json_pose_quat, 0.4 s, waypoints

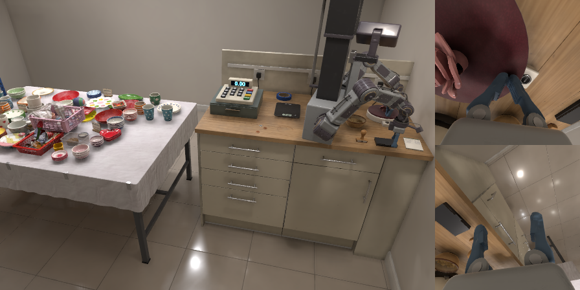R 363 -64 271, 0 0 -100, 0 -100 0, 72. L 334 424 200, 0 0 -100, 41 -91 0, 0. Base. Camera 181 -1668 1084, -39 76 -52, 89 45 0
{"right": {"position": [0.363, -0.064, 0.271], "rotation": [0.000, -1.000, 0.000, -0.001], "gripper": 0.072}, "left": {"position": [0.334, 0.424, 0.200], "rotation": [0.000, 0.978, 0.207, 0.001], "gripper": 0.000}, "base": [0.000, 0.000, 0.000]}

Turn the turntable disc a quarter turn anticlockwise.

{"right": {"position": [0.362, -0.064, 0.271]}, "left": {"position": [0.357, 0.435, 0.196], "rotation": [0.000, 0.925, 0.380, 0.000], "gripper": 0.001}}
